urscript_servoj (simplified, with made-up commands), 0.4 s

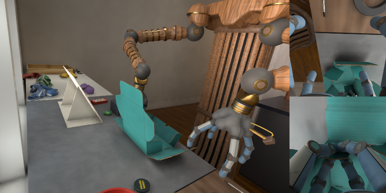R joints 37 81 -117 109 62 -67 -52, 616 -113 917, 15 0 -99, -69 72 -11, 1, tips 0 -10 177, 10 -1 177, -1 10 178, -11 1 177. L joints 77 84 -114 123 77 -64 -84, 512 334 983, 4 -19 -98, 67 73 -12, 175, tips 0 97 179, 98 0 178, 0 -97 179, -97 0 178. Torso joints 476. Base. Camera 1061 599 1323, -57 -77 -29, -82 56 11
right: servoj([0.6454, 1.4109, -2.0441, 1.9047, 1.0772, -1.1616, -0.9154])
right: rq_move(254)
right: set_thumb([0.000, -0.010, 0.177])
right: set_index([0.010, -0.001, 0.177])
right: set_middle([-0.001, 0.010, 0.178])
right: set_ring([-0.011, 0.001, 0.177])
left: servoj([1.3443, 1.4579, -1.9848, 2.1487, 1.3429, -1.1246, -1.4679])
left: rq_move(26)
left: set_thumb([0.000, 0.097, 0.179])
left: set_index([0.098, 0.000, 0.178])
left: set_middle([0.000, -0.097, 0.179])
left: set_ring([-0.097, 0.000, 0.178])
set_torso([0.476])
set_base([0.000, 0.000, 0.0000])

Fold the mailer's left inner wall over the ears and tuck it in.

right: servoj([0.6385, 1.3977, -2.0538, 1.8871, 1.0802, -1.1569, -0.9228])
right: rq_move(255)
right: set_thumb([0.000, 0.013, 0.160])
right: set_index([-0.025, 0.000, 0.149])
right: set_middle([0.000, -0.026, 0.149])
right: set_ring([0.025, 0.000, 0.149])
left: servoj([1.3458, 1.3862, -2.0771, 2.0565, 1.2673, -1.0648, -1.5929])
left: set_middle([0.000, -0.098, 0.179])
set_base([0.000, 0.000, 0.0004])
